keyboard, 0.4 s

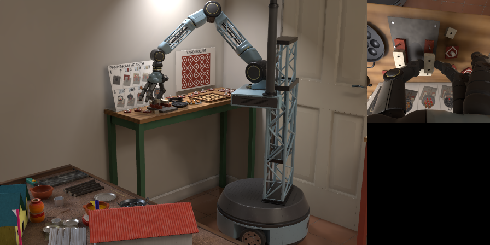R -183 690 3267, -5 100 -4, -71 -6 -70, 21, tips 0 -22 176, 30 106 171, 0 21 178, -30 106 171. Base. Camera 770, 0 25 97, 100 0 0

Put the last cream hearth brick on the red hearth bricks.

> f5 x15
